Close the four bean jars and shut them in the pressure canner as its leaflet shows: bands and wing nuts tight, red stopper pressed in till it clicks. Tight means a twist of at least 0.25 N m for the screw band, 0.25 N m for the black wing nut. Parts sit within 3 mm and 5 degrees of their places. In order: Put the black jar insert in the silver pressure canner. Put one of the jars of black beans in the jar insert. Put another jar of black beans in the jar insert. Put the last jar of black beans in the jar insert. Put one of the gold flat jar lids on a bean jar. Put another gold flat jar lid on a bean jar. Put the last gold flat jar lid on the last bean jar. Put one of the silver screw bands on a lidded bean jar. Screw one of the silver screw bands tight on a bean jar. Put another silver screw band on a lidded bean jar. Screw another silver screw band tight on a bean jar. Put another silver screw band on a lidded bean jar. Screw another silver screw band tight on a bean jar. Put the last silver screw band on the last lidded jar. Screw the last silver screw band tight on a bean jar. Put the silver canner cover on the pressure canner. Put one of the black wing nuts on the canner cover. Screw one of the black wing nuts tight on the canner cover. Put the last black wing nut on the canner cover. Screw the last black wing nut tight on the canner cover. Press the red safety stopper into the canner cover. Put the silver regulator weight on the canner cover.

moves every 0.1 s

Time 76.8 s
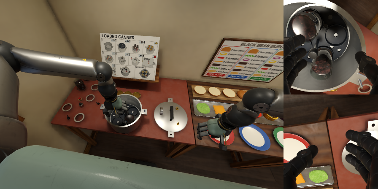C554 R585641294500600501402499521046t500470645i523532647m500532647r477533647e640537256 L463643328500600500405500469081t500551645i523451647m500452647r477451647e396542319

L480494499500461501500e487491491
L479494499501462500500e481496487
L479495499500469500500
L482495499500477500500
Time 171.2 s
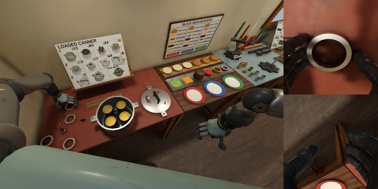C554 R585641294500600501402500521046t500470645i523532647m500532647r477533647e640537256 L355682364503600501404503473079t500549645i523453646m500452647r477453647e384567305

hold
hold
L501500499t500497500i500504500m500503500r500504500
L501501499t500493500i500507500m500507500r500507500
L501500498t500490500i500510500m500510500r500510500
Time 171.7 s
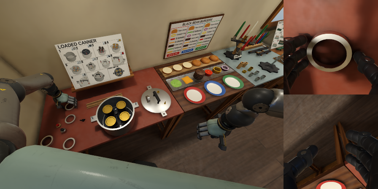C554 R585641294500600501402500521046t500470645i523532647m500532647r477533647e640537257 L356683364503600501404503473075t500547645i523455646m500454647r477456647e384568306

Lt500490500i500512500m500512500r500511500
Lt500504500i500505500m500499500r500505500
Li500505500m500499500r500505500
Lt500494499i500501500m500502500r500501500
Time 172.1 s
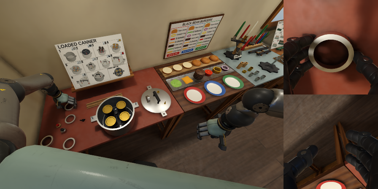C554 R585641294500600501402500521046t500470645i523532647m500532647r477533647e641537257 L356683364503600501404503473072t500546645i523463647m500457647r477464647e384568306

Lt500482498i500507499m500508499r500506499
Lt500473495i500511498m500514498r500510498
L501499499t500474495i500514498m500515499r500513498
L501500499t500473494i500516497m500517498r500515497
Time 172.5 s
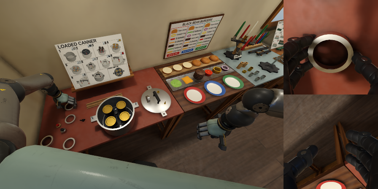C554 R585641294500600501402500521046t500470645i523532647m500532647r477533647e641537257 L356683364503600501404503473067t500542645i523464646m500458647r477465646e384568306

hold
hold
hold
L505488492
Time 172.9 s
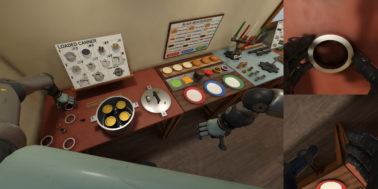C554 R585641294500600501402500521046t500470645i523532647m500532647r477533647e640537257 L356683364503600501404503473066t500542645i523465646m500458647r477466646e384568306

L511478484
L518475479500500500500
L525478476
L534477476
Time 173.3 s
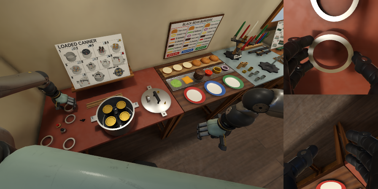C554 R585641294500600501402500521046t500470645i523532647m500532647r477533647e641537257 L363674356502600501404503473066t500542645i523465646m500458647r477466646e372557295

L541476478e484483479
L545475482
L546476484
L543478485
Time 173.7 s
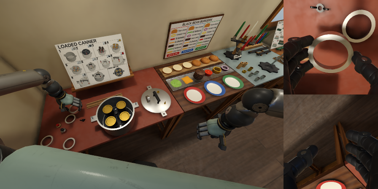C554 R585641294500600501402500521046t500470645i523532647m500532647r477533647e640537257 L382663348502600502404503473066t500542645i523465646m500458647r477466646e366551285

L540479487
L540479488
L540480488
L541479487
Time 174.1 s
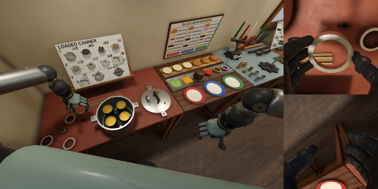C554 R585641294500600501402500521046t500470645i523532647m500532647r477533647e640537257 L399655342502600501404503473066t500542645i523465646m500458647r477466646e365549284

L543477487e505494511
L545477486e507492515
L548477485499499500500
L552480482
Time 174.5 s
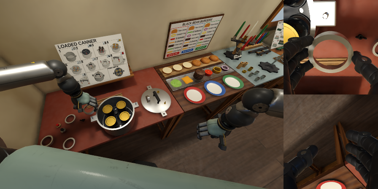C554 R585641294500600501402500521046t500470645i523532647m500532647r477533647e640537257 L419645337502600501404503472066t500542645i523465646m500458647r477466646e368546289

L554487481
L553498479500500500500
L550507478e527502534
L540512480
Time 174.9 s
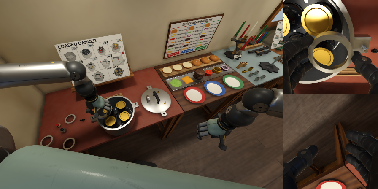C554 R585641294500600501402500521046t500470645i523532647m500532647r477533647e640537257 L439642329502600501404502472066t500542645i523465646m500458647r477466646e377547303

L527512485
L515508491
hold
hold
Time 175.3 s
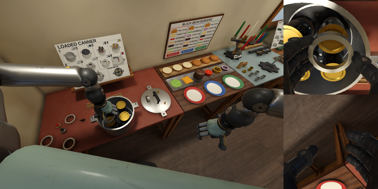C554 R585641294500600501402499521046t500470645i523532647m500532647r477533647e640537257 L450647324502600501404502472066t500542645i523465646m500458647r477466646e382549308

hold
hold
hold
hold
L499500500
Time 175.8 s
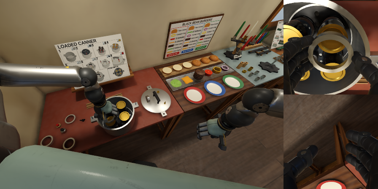C554 R585641294500600501402499521046t500470645i523532647m500532647r477533647e640537257 L450647324502600501404503472066t500542645i523465646m500458647r477466646e382549308

hold
hold
hold
L500510494
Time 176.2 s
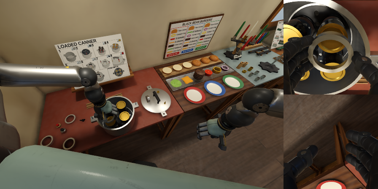C554 R585641294500600501402499521046t500470645i523532647m500532647r477533647e640537257 L450647325502600501404503472066t500542645i523465646m500458647r477466646e382549308

L500520491
L500524493
L500522497500501500500
L500514499500508500500
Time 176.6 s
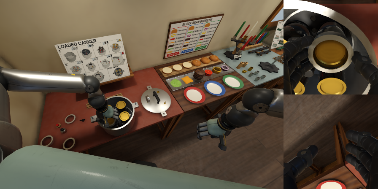C554 R585641294500600501402499521046t500470645i523532647m500532647r477533647e640537257 L450658322502600500404502474066t500542645i523465646m500458646r477466646e383554308

L500506499500517500500
L500503499500527500500e502498503
L500503499500536500500
L499503499500539500500
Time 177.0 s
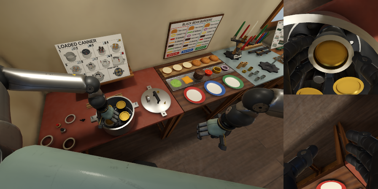C554 R585641294500600501402499521046t500470645i523532647m500532647r477533647e640537257 L450658323503600500402503518066t500543645i523466646m500459646r477466646e384553309

L499503499500535500500e505497504
L500503499500522500500
hold
hold
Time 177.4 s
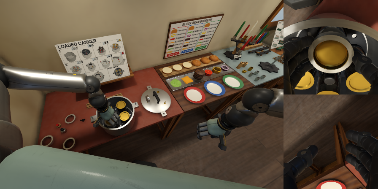C554 R585641294500600501402499521046t500470645i523532647m500532647r477533647e640537257 L450658323503600499410503543066t500543645i523466646m500459646r477466646e384552310

hold
L499502499t500486498i500507499m500508499r500507499
Lt500501500i500501500m500501500r500501500
L499501499i500499500m500499500r500499500
hold
L499499499t500500501i500499500m500499500r500499500
L499496499500497500500t500501500i500499500m500499500r500499500
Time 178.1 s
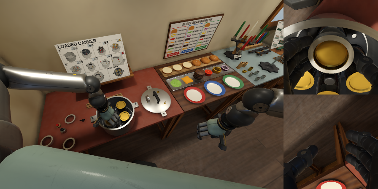C554 R585641294500600501402499521046t500470645i523532647m500532647r477533647e640537257 L450658322502600499409503542071t500545645i523464646m500457646r477464646e384552310

L499492499500479500500t500504500i500495500m500495500r500495500
L499489499500461500500t500504500i500490500r500490500
L499487498500453500500t500504500i500491500m500497500r500490500
L499488498500456500500t500501500i500495500r500494500e500495499
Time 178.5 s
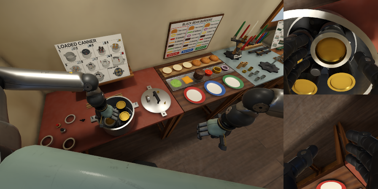C554 R585641294500600501402499521046t500470645i523532647m500532647r477533647e640537257 L450653322503600500401503487078t500549645i523455646m500453646r477455646e382552308

L500493499500473500500t500498500m500502500r500498500e502497501
L500498499500491500500
hold
hold
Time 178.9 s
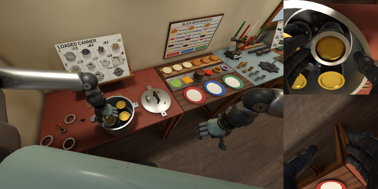C554 R585641294500600501402499521046t500470645i523532647m500532647r477533647e640537257 L450652322503600501404503471075t500547645i523455646m500454646r477454646e382551308

L500499499500490500500t500498500i500502500m500502500r500502500
L500500498500479501500t500495500i500506500m500505500r500506500
L500500498500475501500t500492500i500509500m500509500r500509500
L500500498500474500500t500489500i500511500m500511500r500511500
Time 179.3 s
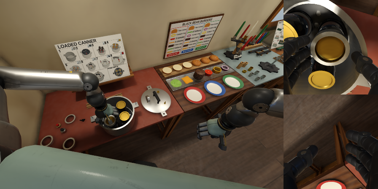C554 R585641294500600501402499521046t500470645i523532647m500532647r477533647e640537257 L450652322502600501414502448068t500544645i523459646m500458646r477459646e383552308

L500500498500474500500t500488500i500512500m500512500r500512500
L499500497500474500500t500488500i500511500m500511500r500511500e503498502
L500500497500476500500t500497500i500501500m500502500r500501500
L500499498500478500500t500489498i500505499m500506499r500505499
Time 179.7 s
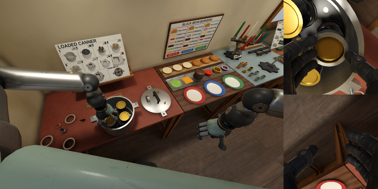C554 R585641294500600501402499521046t500470645i523532647m500532647r477533647e640537257 L450653321501600501444502417045t500533645i523470646m500470646r477470646e383552308

L499499499500487500500t500498500i500502500m500502500r500502500
Lt500498500i500501500m500501500r500501500
Lt500491498i500505499m500505499r500505499
L500500499t500499500i500500501m500501500r500500501
